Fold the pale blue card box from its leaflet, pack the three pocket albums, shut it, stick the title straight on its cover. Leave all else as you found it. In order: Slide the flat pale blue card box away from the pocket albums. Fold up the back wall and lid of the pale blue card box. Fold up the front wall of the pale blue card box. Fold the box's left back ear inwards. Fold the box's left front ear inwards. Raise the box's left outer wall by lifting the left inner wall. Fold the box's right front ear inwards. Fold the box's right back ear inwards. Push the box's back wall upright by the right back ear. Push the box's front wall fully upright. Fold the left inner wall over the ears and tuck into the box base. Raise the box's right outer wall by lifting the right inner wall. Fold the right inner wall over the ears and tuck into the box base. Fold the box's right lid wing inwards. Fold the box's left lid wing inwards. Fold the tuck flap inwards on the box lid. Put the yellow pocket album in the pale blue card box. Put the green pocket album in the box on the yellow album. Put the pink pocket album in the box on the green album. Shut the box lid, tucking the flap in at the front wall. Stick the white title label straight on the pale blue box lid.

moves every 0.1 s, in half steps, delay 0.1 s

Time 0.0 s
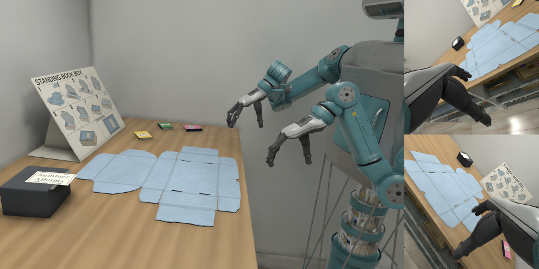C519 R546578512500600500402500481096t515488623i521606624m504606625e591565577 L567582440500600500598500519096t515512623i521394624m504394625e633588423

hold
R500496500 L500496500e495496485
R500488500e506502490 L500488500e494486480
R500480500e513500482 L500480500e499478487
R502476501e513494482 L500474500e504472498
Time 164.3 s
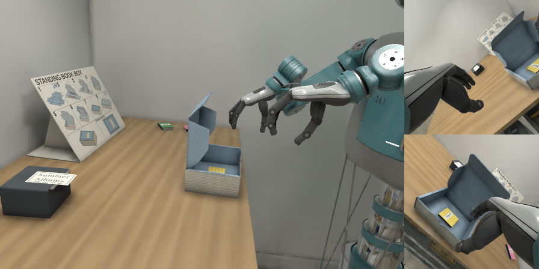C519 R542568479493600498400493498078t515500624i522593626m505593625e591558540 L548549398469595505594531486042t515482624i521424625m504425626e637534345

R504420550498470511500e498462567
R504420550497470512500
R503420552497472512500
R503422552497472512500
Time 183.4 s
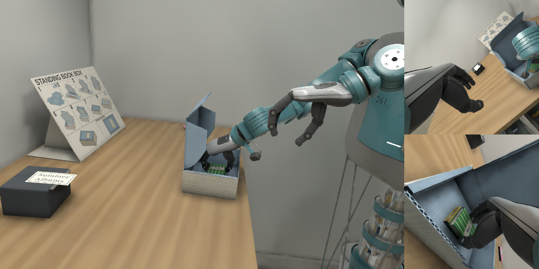C519 R519603466505591541401499514049t515513624i521579626m504576625e588551499 L548549396469595505594531486042t515482624i521424625m504425626e637533343

Rt500498500i500502500m500502500
Rt500498500i500502500m500503500
Rt500497500i500503500m500504500
Rt500492500i500508500m500511501
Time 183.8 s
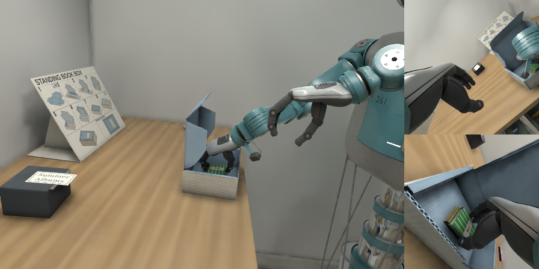C519 R519603466505591541401499514054t515510624i522581625m504577624e588551499 L548549396469595505594531486042t515482624i521424625m504425626e637533343

Rt500490500i500512500m500514501
Rt500492500m500512501
Rt500496500
hold
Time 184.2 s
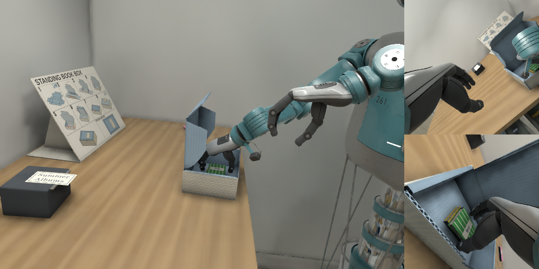C519 R519603466505591541401499514075t515501625i522592625m504591625e588551499 L548549396469595505594531486042t515482624i521424625m504425626e637533343

Ri499500500
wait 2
R500488500
R501472503e488492519
R508454498496498507500e486498534
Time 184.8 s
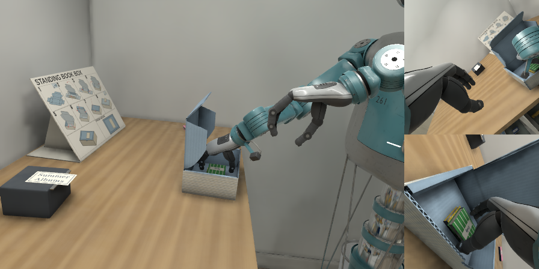C519 R519602466505591541401499514078t515500625i521593625m504593626e588551499 L548549396469595505594531486042t515482624i521424625m504425626e637533343

R521440492494500517500
R534436491491500525500
R546438494491500530500
R559450504491500532500
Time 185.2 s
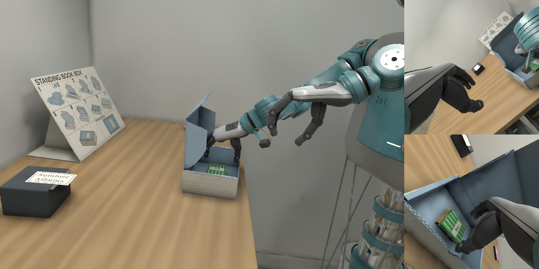C519 R522590464494593537402488513078t515500625i521593625m504593626e587553507 L548549396469595505594531486042t515482624i521424625m504425626e637534343

R570462516491502532500
R572474521492502528500
R561482520493500522500
R535490531494504513500
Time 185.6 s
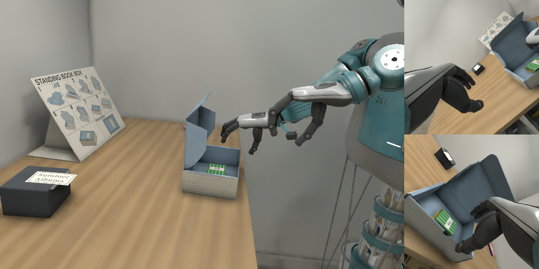C519 R537581467471591530407465515078t515500625i521593625m504593626e592562519 L548549396469595505594531486042t515482624i521424625m504425626e637534343

R506498551495510504500
R485502573494516498500
R476504591490518496500
R473502599489520495500
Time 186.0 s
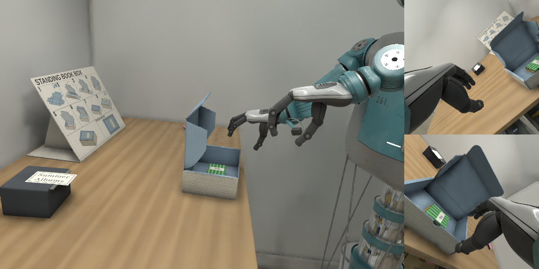C519 R538580476469591528410463522078t515500625i521593625m504593626e594564526 L548549396469595505594531486042t515482624i521424625m504425626e637534343

R472502601489522495500
R473502599490522496500e511490566
R475502600490520496500
R474502602490520496500
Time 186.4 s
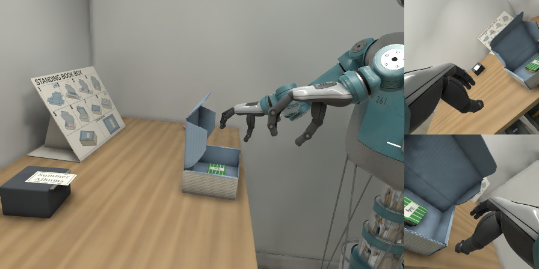C519 R532581500477594524414469540078t515500625i521593625m504593626e597562544 L548549396469595505594531486042t515482624i521424625m504425626e637533343

R474504602489520495500
R475504600489520495500
R475502600490520496500e512482552
R474502602490520496500e511480550
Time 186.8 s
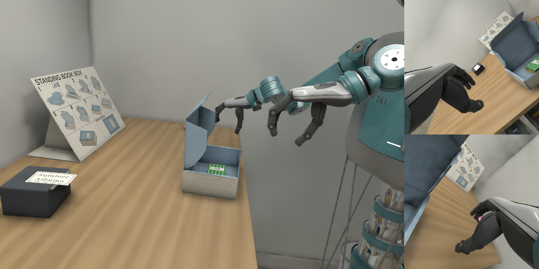C519 R528582519483597519419475553078t515500625i521593625m504593626e600561552 L548549396469595505594531486042t515482624i521424625m504425626e637533343

R474502602489520498500e513480544
R475502600489520498500e512480538
R475502600490520496500e508480533
R474502602489520495500e503480528
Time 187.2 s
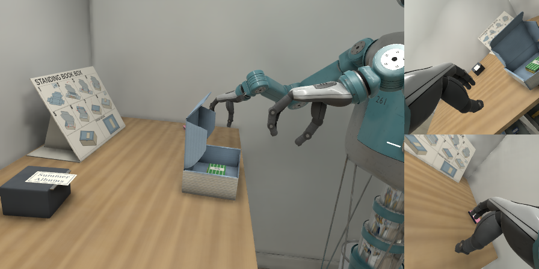C519 R523582540487598514427481566078t515500625i521593625m504593626e603556562 L548549396469595505594531486042t515482624i521424625m504425626e637533343

R474502602489520495500e501478524
R475502600490520496500e499478521
R475502600490520496500
R476502591491520499500
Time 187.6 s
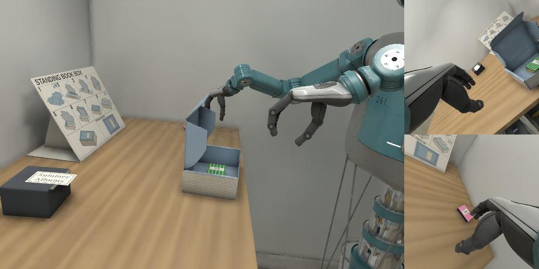C519 R518583562493599507438490577078t515500625i521593625m504593626e603552567 L548549396469595505594531486042t515482624i521424625m504425626e637534343

R480502580494516498500
R489502552496510500500
hold
R499500502
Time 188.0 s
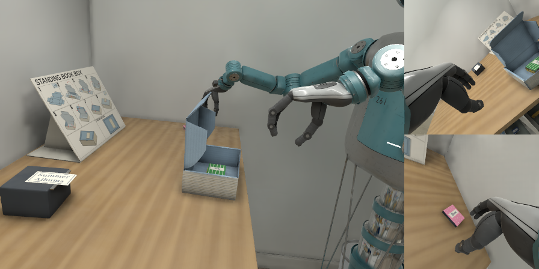C519 R514583578495600502447496585078t515500625i521593625m504593626e601548568 L548549396469595505594531486042t515482624i521424625m504425626e637534343

hold
hold
R500500500
B501500499
B509502494
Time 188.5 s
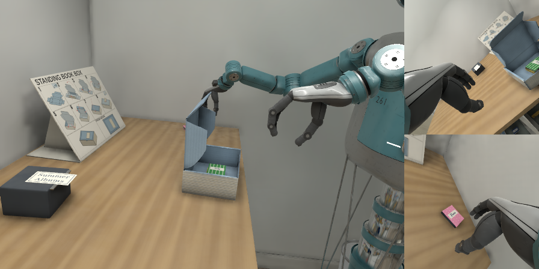C519 R514583579494600502447495585078t515500625i521593625m504593626e601548568 L548549396469595505594531486042t515482624i521424625m504425626e637534343

B523505487
B538508478
B549509472
B555510468
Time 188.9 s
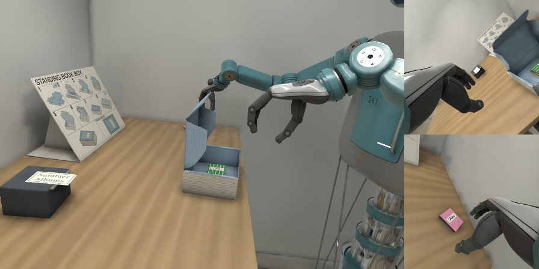C519 R509583581494600503451495587078t515500625i521593625m504593626e597548567 L534549397469595506593532482042t515482624i521424625m504425626e624534341

B556510468
B551510471
B541508476
B527505483
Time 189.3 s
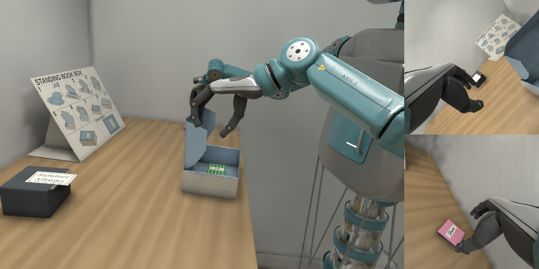C519 R497584587495600503460495591078t515500625i521593625m504593626e584548565 L505549401470595509591531473042t515482624i521424625m504425626e589534337

B512502492
hold
R504498500500500500500
hold
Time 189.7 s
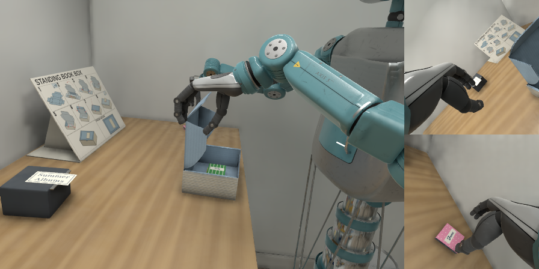C519 R496583589495600503462495592078t515500625i521593625m504593626e581548564 L500549403470595510590531471042t515482624i521424625m504425626e578534336

hold
R498500499
hold
hold
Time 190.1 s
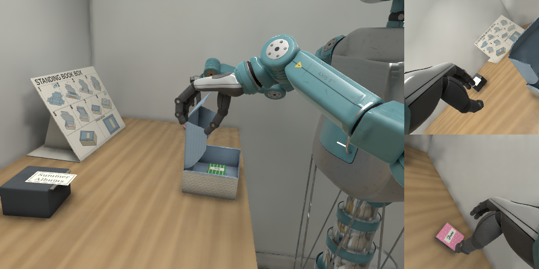C519 R496583589495600503462495592078t515500625i521593625m504593626e581548564 L500549403470595510590531471042t515482624i521424625m504425626e579534336

hold
R498522499499500497500
R498542499496500495500
R498550499495500492500
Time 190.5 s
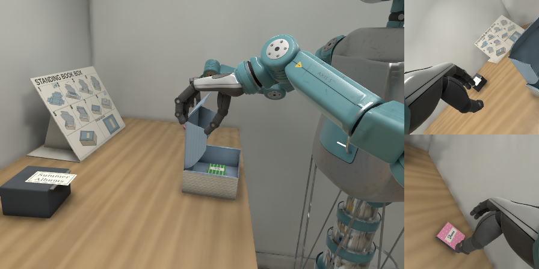C519 R496586588497600503462496592078t515500625i521593625m504593626e580549564 L500549403470595510590531471042t515482624i521424625m504425626e579534336

R498544499496500495500
R498528499498500496500
hold
hold
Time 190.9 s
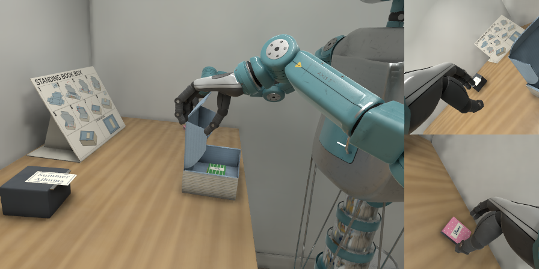C519 R496594588500600500461500592078t515500625i521593625m504593626e579551561 L500549403470595510590531471042t515482624i521424625m504425626e579534336

hold
R502518501
R501538503
R499550502500502500500
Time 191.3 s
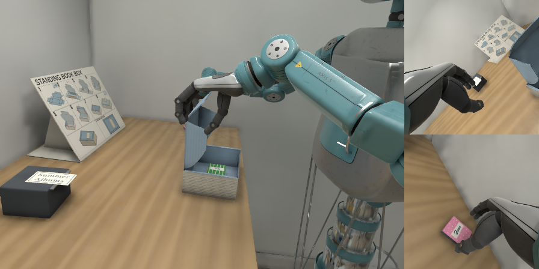C519 R496596588500600500462500592078t515500625i521593625m504593626e579551561 L500549403470595510590531471042t515482624i521424625m504425626e579534336

R500550500
R502548501
R501542503
R499526502
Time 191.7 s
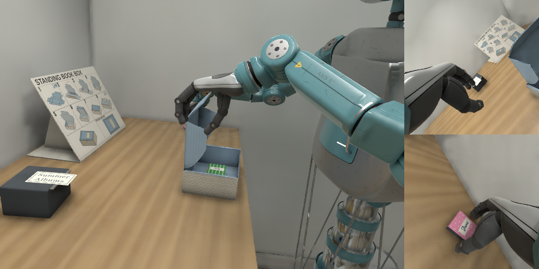C519 R496607588500600500462500593078t515500625i521593625m504593626e578554558 L500549403470595510590531471042t515482624i521424625m504425626e579534336

hold
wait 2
Rt500504500i500495500m500495500
R500500500500502500500
Rt500504500i500495500
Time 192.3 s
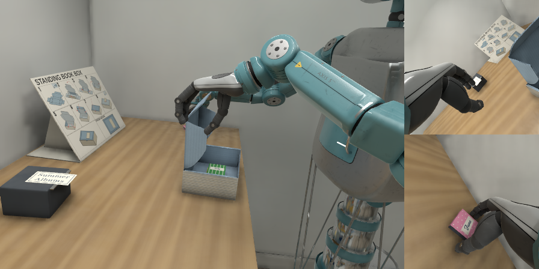C519 R496609589500600500462500593077t515500625i521592625m504592626e578554557 L500549403470595510590531471042t515482624i521424625m504425626e579534336

Rt500504500i500495500m500495500
Rt500504500i500495500m500495500
Rt500504500i500495500m500495500
Rt500504500i500495500m500495500
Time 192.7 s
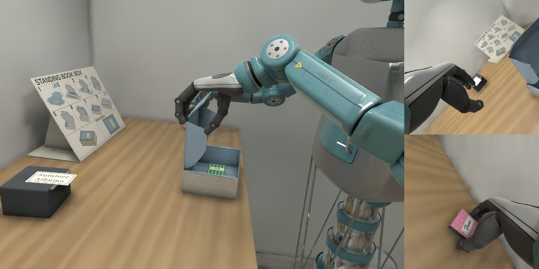C519 R496609589500600500463500593065t515505625i521585625m504586626e578554557 L500549403470595510590531471042t515482624i521424625m504425626e579534336

Rt500504500i500495500m500495500
Rt500504500i500495500m500495500
Rt500504500i500495500m500495500
Rt500504500i500495500m500494500
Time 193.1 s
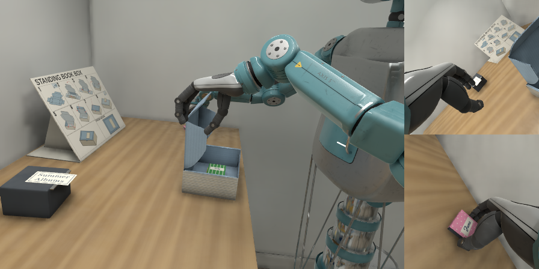C519 R496609589500600500463500593055t515510625i521580625m504580626e578554557 L500549403470595510590531471042t515482624i521424625m504425626e579534336

Rt500503500i500499500m500499500
Rt500509499i500496499m500498499
Rt501516499i500492499m500497499
Rt501517498i500491498m500495498
Rt501517498i500489498m500493498
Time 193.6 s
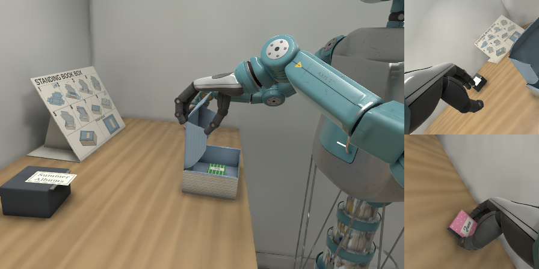C519 R496609589500600500463500593052t515512624i521578625m504579626e578554557 L500549403470595510590531471042t515482624i521424625m504425626e579534336

hold
Ri500489499
Rt500517498
hold
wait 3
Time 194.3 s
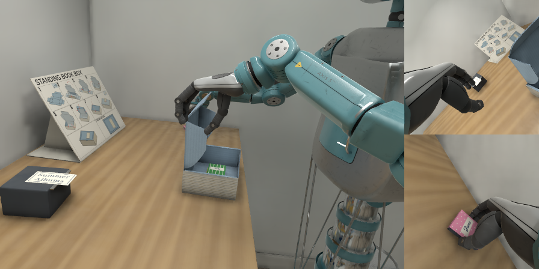C519 R496609589500600500463500593051t515512624i521577625m504578625e578554557 L500549403470595510590531471042t515482624i521424625m504425626e579534336

hold
R500492500
R500474500
R500462500
R500458500
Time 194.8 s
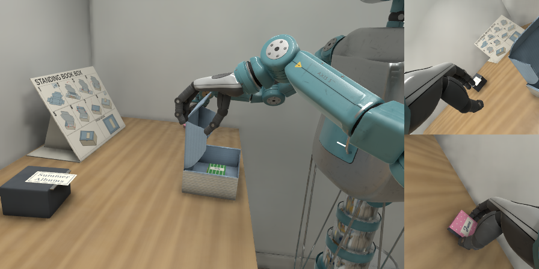C519 R496605589500600500463500593051t515512624i521577625m504578625e578554558 L500549403470595510590531471042t515482624i521424625m504425626e579534336

R500468500
R500484500
hold
hold
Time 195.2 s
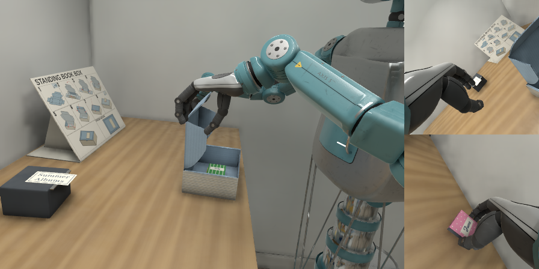C519 R496600589500600500463500593051t515512624i521577625m504578625e578553559 L500549403470595510590531471042t515482624i521424625m504425626e579534336

R506494475501486503500
R510488450501470503500e539506525
R514486436501462503500
R515484431501462503500
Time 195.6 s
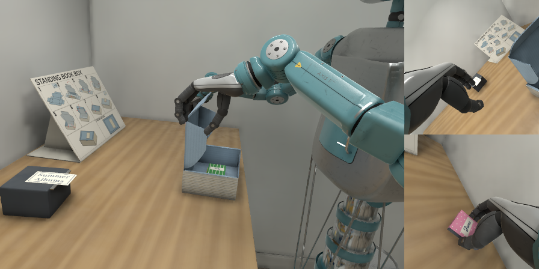C519 R497598582499600501451499587051t515512624i521577625m504578625e583553562 L500549403470595510590531471042t515482624i521424625m504425626e579534336

R515486431501462503500
R517484432500460500500
R515484431500460500500
R515484431501460503500
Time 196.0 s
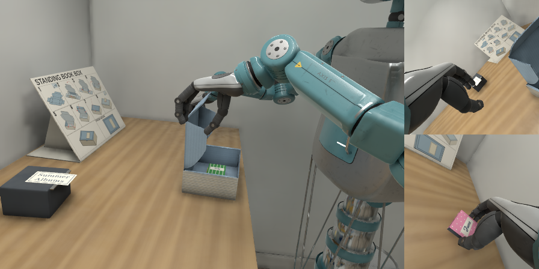C519 R500595567497600501428497569051t515512624i521577625m504578625e590554566 L500549403470595510590531471042t515482624i521424625m504425626e579534336

R515486431501460503500
R514484433501460503500
R515484431499462502500
R515486431499462502500
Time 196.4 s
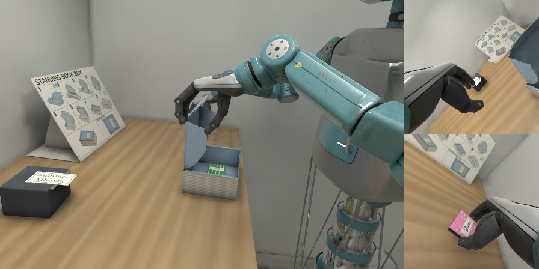C519 R503592553495600501411495545051t515512624i521577625m504578625e595553568 L500549403470595510590531471042t515482624i521424625m504425626e579534336

R515484431501460503500e507486511
R515484431501460503500
R516484434501460503500
R514486433499460502500
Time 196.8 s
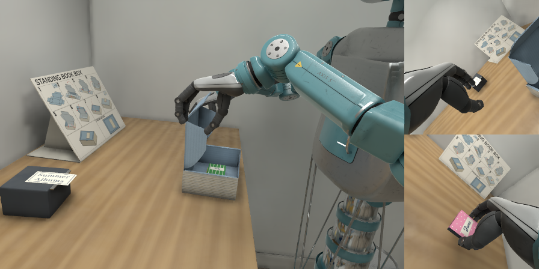C519 R506588536492600500401493514051t515512624i521577625m504578625e597550571 L500549403470595510590531471042t515482624i521424625m504425626e579533336

R515484431499460502500
R515484431501462503500
R514484433501462503500
R514484433501460503500
